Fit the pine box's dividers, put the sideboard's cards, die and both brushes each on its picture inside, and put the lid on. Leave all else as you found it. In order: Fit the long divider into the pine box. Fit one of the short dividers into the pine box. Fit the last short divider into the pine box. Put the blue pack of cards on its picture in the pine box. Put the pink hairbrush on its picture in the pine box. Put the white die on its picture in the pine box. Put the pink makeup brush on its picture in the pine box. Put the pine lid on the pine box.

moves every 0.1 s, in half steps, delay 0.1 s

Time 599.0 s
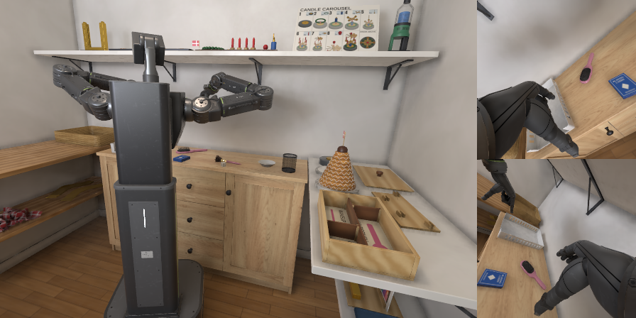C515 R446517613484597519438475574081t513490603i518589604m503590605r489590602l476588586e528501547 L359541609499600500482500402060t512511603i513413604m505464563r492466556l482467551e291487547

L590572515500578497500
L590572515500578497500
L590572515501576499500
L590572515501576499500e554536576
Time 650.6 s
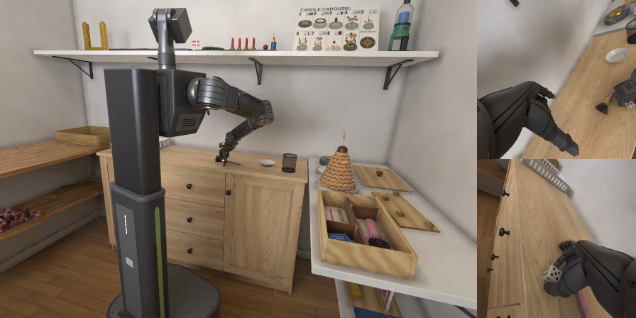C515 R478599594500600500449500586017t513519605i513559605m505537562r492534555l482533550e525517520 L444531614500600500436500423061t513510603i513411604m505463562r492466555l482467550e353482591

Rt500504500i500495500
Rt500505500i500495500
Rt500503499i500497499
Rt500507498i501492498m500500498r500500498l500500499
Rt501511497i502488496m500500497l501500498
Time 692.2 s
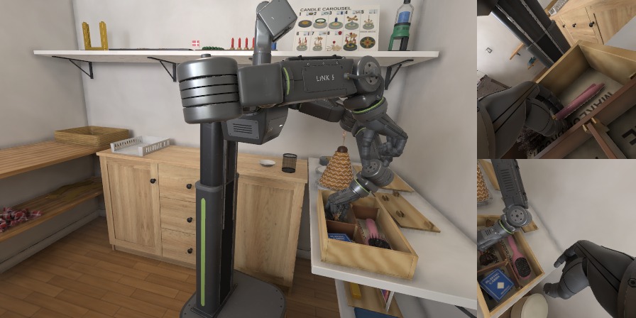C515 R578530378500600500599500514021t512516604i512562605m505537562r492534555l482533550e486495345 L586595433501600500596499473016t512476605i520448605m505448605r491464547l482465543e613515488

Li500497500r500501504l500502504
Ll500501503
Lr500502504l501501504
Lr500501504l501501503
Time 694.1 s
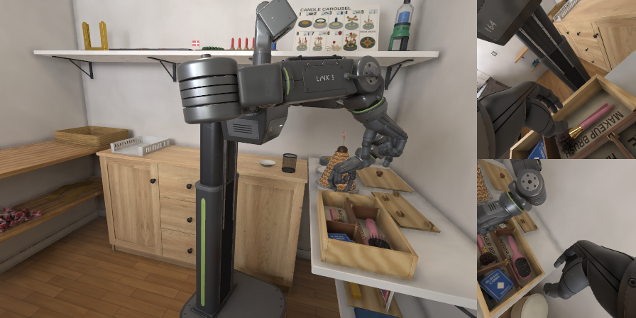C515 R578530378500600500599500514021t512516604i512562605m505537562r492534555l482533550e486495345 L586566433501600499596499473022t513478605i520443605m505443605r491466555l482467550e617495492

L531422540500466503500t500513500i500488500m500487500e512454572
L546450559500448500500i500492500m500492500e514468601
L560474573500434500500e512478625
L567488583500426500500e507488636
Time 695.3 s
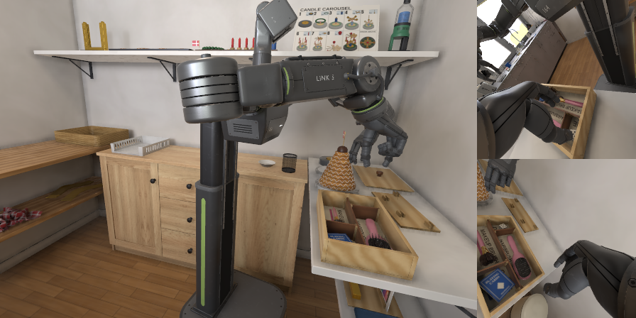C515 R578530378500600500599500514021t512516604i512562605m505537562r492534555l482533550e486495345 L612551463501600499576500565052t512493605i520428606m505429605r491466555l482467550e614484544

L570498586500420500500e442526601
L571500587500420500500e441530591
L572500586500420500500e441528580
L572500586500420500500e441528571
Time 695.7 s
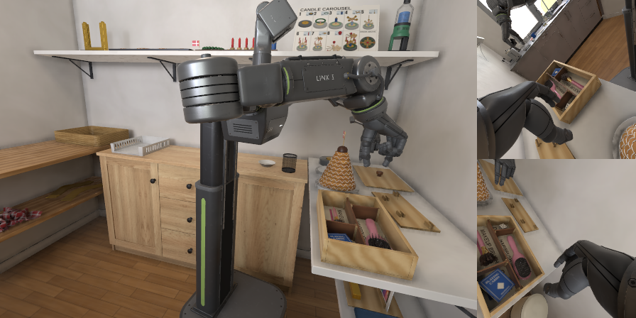C515 R578530378500600500599500514021t512516604i512562605m505537562r492534555l482533550e486495345 L624551476501600499542500591052t512493605i520428606m505429605r491466555l482467550e605488561

L571498584501420499500
L571498584501420499500
L571498584501420499500
L571498584500420500500
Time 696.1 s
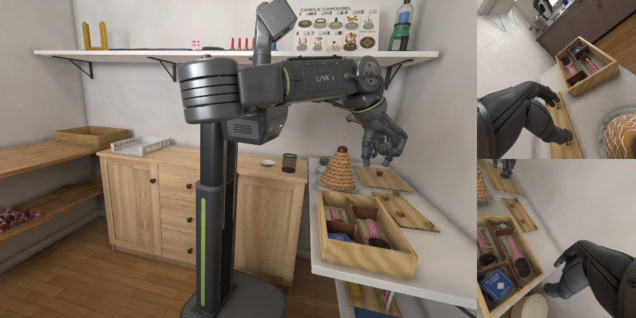C515 R578530379500600500599500514021t512516604i512562605m505537562r492534555l482533550e486496345 L635551489501600500500500600052t512493605i520428606m505429605r491466555l482467550e596492572

L572498586500418500500
L572498586500418500500
L572498586501420499500
L571498584501420499500
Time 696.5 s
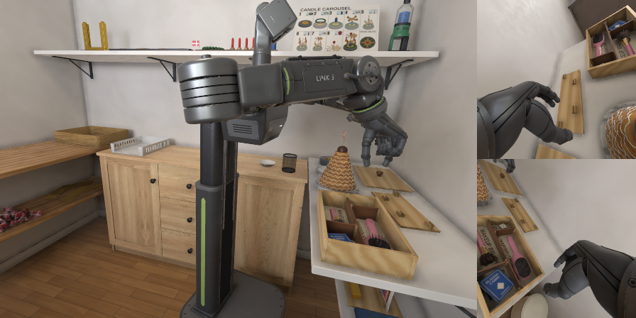C515 R578530379500600500599500514021t512516604i512562605m505537562r492534555l482533550e486496345 L647551502500600500457500590052t512493605i520428606m505429605r491466555l482467550e589496578

L571498584501420499500
L571498584501420499500
L572498586501418499500
L572498586501418499500
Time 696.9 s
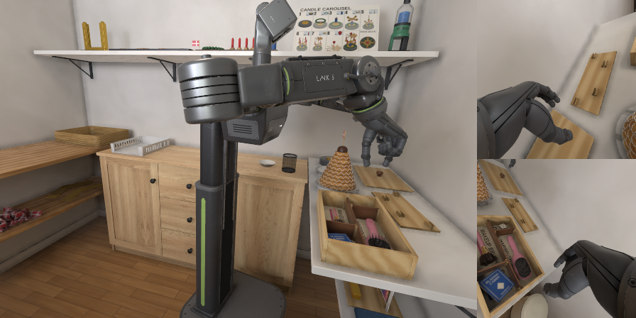C515 R578530379500600500599500514021t512516604i512562605m505537562r492534555l482533550e486496345 L658551515500600500424500565052t512493605i520428606m505429605r491466555l482467550e586497580

L571498584501418499500
L572498583503420497500
L572496583503420497500
L572496583503420497500
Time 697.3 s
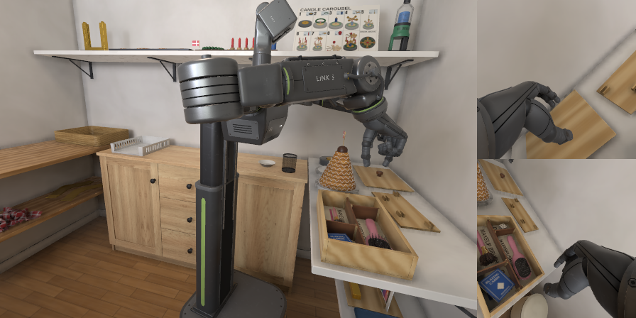C515 R578530379500600500599500514021t512516604i512562605m505537562r492534555l482533550e486496345 L670551528499600500403500526052t512493605i520428606m505429605r491466555l482467550e587497579

L572496583501418499500
L572498583501418499500
L571500582503420500500e556476448
L567506577503426500500
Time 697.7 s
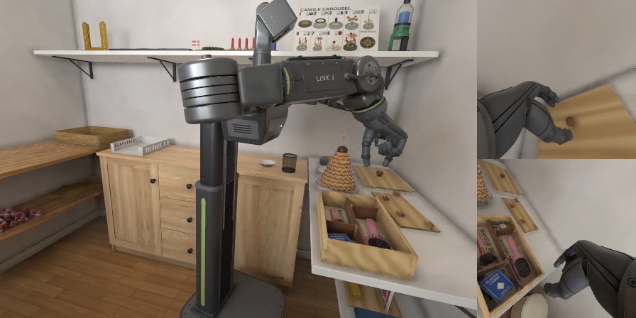C515 R578530379500600500599500514021t512516604i512562605m505537562r492534555l482533550e486496345 L681551542500600500401500483052t512493605i520428606m505429605r491466555l482467550e593495575

L556524563503438500500
L542548546501454499500
L525576526501470499500
L513598513
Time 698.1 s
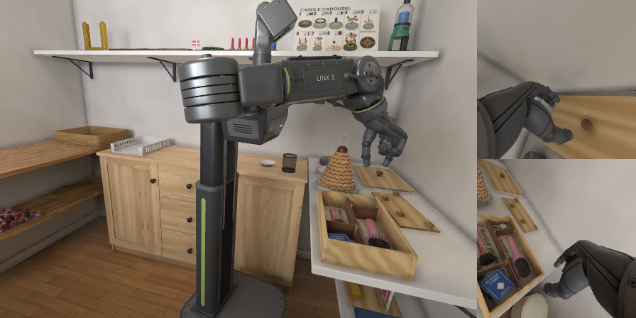C515 R578530379500600500599500514021t512516604i512562605m505537562r492534555l482533550e486496345 L691554552499600500414499450052t512493605i520428606m505429605r491466555l482467550e601493567

L504612504
L499616501
L497600500501500499500
L496578499
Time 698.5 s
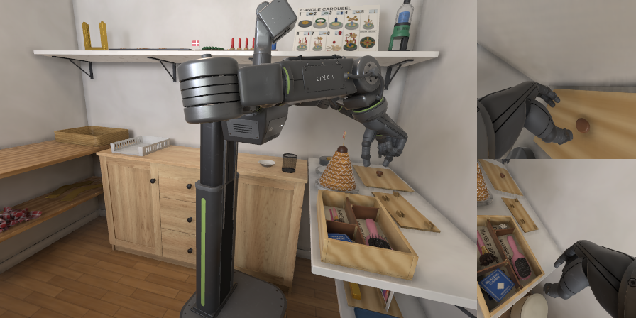C515 R578530379500600500599500514021t512516604i512562605m505537562r492534555l482533550e486496345 L693570554499600500417500444052t512493605i520428606m505429605r491466555l482467550e606498562

L496548499
hold
hold
hold
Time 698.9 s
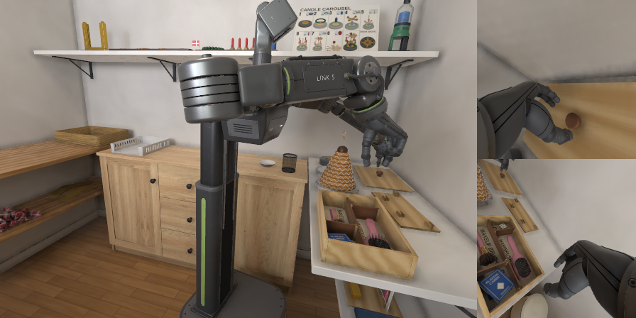C515 R578530379500600500599500514021t512516604i512562605m505537562r492534555l482533550e486496345 L693580554500600501417500444052t512493605i520428606m505429605r491466555l482467550e607502559

hold
hold
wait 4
L497514497
L496532496
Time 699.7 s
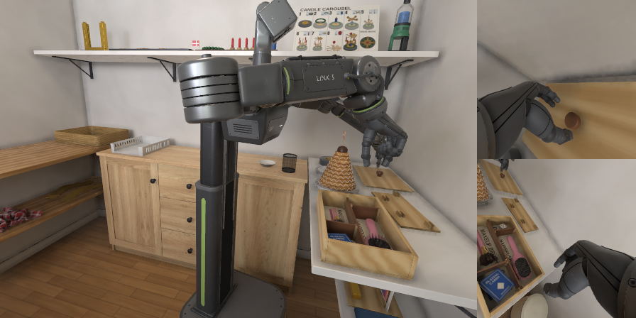C515 R578530379500600500599500514021t512516604i512562605m505537562r492534555l482533550e486496345 L693581554500600501417500444052t512493605i520428606m505429605r491466555l482467550e607502559

L496548496
L499554496497500500500
L499552499
L497546500
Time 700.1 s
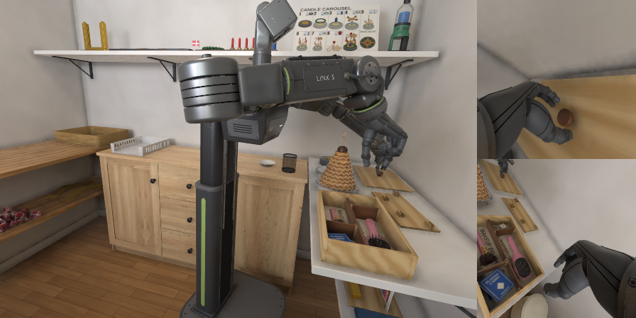C515 R578530379500600500599500514021t512516604i512562605m505537562r492534555l482533550e486496345 L693588553500600500417500444052t512493605i520428606m505429605r491466555l482467550e609505556

L496532499
hold
hold
Lt500497500i500502500m500503500
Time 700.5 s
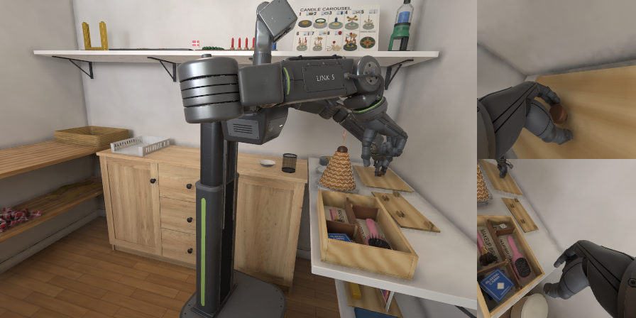C515 R578530379500600500599500514021t512516604i512562605m505537562r492534555l482533550e486496345 L692593553500600499417499444052t512493605i520428606m505429605r492466555l482467550e610509554

Lt500495500i500504500m500505500
Li500504500m500505500
Lt500496500i500504500m500505500
Lt500496500i500505500m500505500
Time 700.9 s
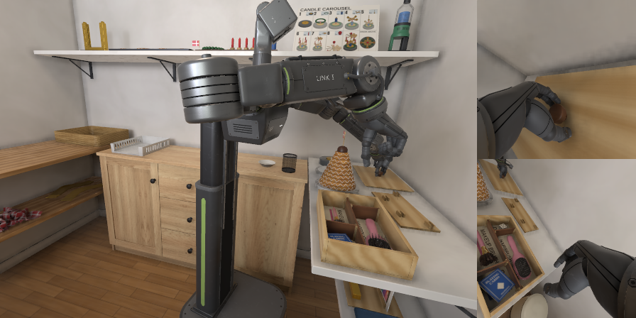C515 R578530379500600500599500514021t512516604i512562605m505537562r492534555l482533550e486496345 L692593553500600499417499444044t513489605i520432606m505433605r491466555l482467550e610509554

Lt500496500i500505500m500505500
Lt500496500i500506500m500505500
Lt500496500i500506500m500505500
Lt500496500i500506500m500505500
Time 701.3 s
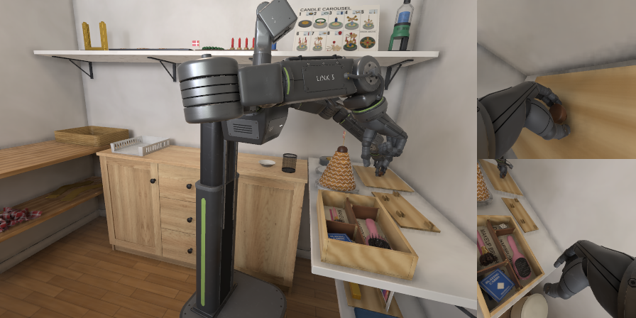C515 R578530379500600500599500514021t512516604i512562605m505537562r492534555l482533550e486496345 L692593553500600499417499444033t513484605i520439606m505440605r491466555l482467550e610509554

Lt500495500i500506500m500505500
Lt500495500i500506500m500501500
Lt500495500i500501500
Lt500496499i500503499m500503499
Lt501491498i499506498m500506498r500500499l500500499
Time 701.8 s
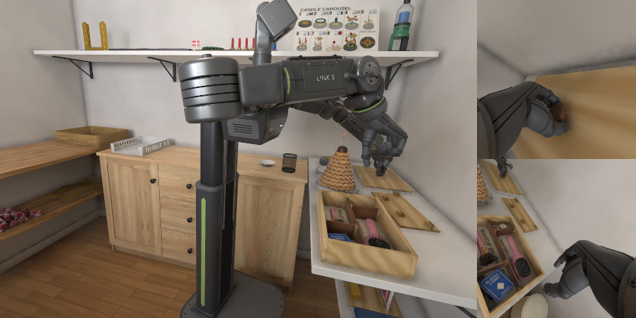C515 R578530379500600500599500514021t512516604i512562605m505537562r492534555l482533550e486496345 L692593553500600499417499444024t513480605i520443606m505443606r491466555l482467550e610509554

Lt501486496i499509497m500508497r500500497l501500498
Lt501485495i499509497m500507497
Lt501485496i499509498m500506498l501499498
Li498510498r500500498l501500498
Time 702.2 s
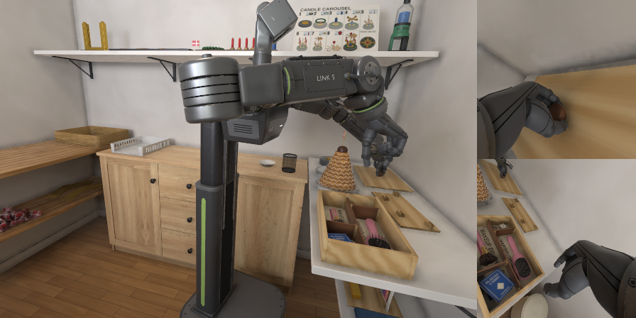C515 R578530379500600500599500514021t512516604i512562605m505537562r492534555l482533550e486496345 L692594553500600499417499444018t513477604i520445605m505448604r492466553l482467548e610509554

Lt502487497r500500498l500500498
Lr500500498l500500498
hold
Lr500500498l500499498
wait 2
Lr500499498l500499499
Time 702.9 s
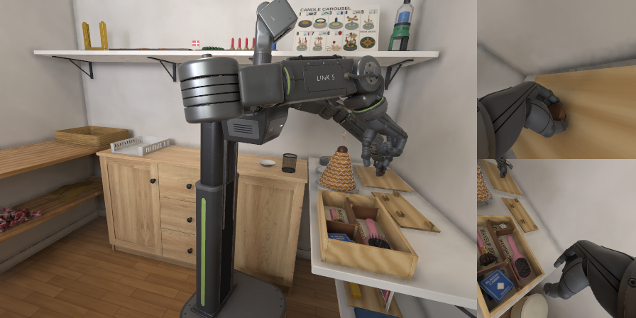C515 R578530379500600500599500514021t512516604i512562605m505537562r492534555l482533550e486496345 L692594553500600499417499444018t513477604i520446606m505447605r492466549l482466544e610509554

L499494499
L499492499
hold
hold
Lm500506497r500499499
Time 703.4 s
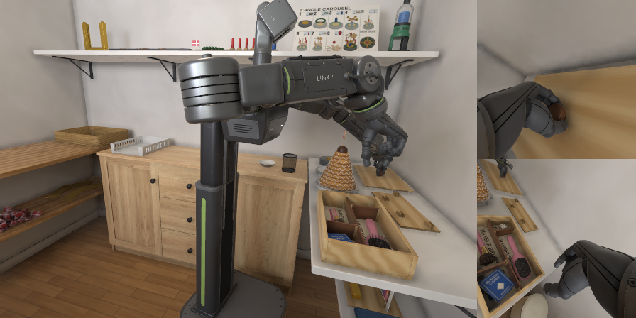C515 R578530379500600500599500514021t512516604i512562605m505537562r492534555l482533550e486496345 L693593553500600499417499444018t513477604i520446606m505447605r492465547l482465543e610509553

hold
hold
L494484500
L493472498
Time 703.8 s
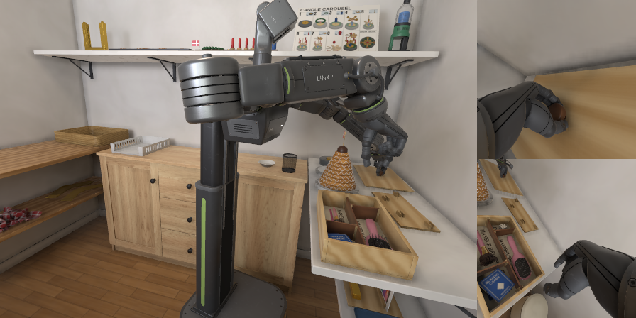C515 R578530379500600500599500514021t512516604i512562605m505537562r492534555l482533550e486496345 L693593553500600499417499444018t513477604i520446606m506447605r492464547l482465543e610509554

L492452500
L489436500
L487424501
L487420501
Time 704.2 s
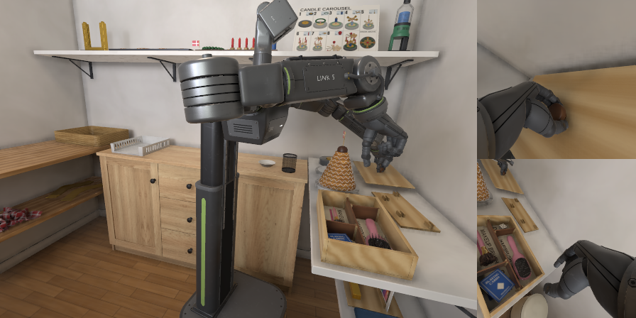C515 R578530379500600500599500514021t512516604i512562605m505537562r492534555l482533550e486496345 L692588553500600499417499444018t513477604i520446606m506448604r492464547l482465543e608506557

L489430500
L490444498e487472518
L492464500
L494478500
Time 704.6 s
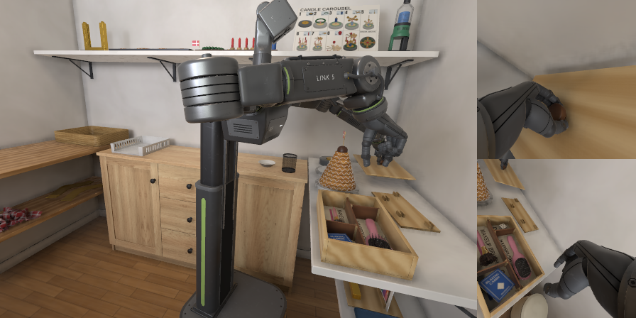C515 R578530379500600500599500514021t512516604i512562605m505537562r492534555l482533550e486495345 L690577553500600499417500444018t513477604i520446606m506448604r492464547l482465543e605501562

hold
hold
hold
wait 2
L497496497
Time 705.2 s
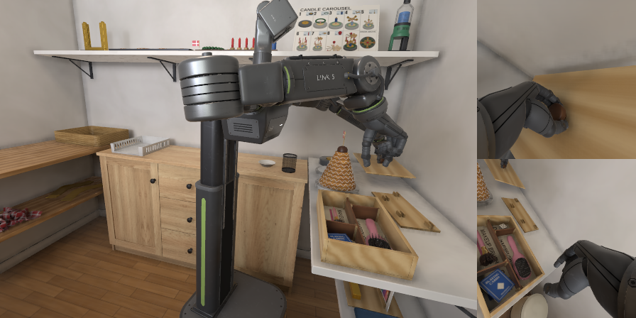C515 R578530379500600500599500514021t512516604i512562605m505537562r492534555l482533550e486495345 L690576554500600499417499444018t513477604i520446606m506448604r492464547l482465543e605500563

L497498497
hold
L497496500
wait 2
L492492483
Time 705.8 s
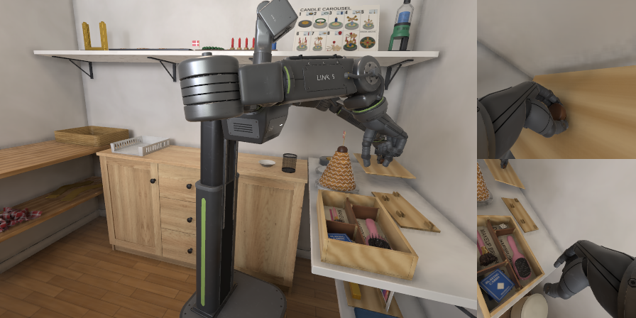C515 R578530379500600500599500514021t512516604i512562605m505537562r492534555l482533550e486495345 L690576554500600499417499444018t513477604i520446606m506448604r492464547l482465543e605500562

L485488464
L474482430
L466476405
L459472383
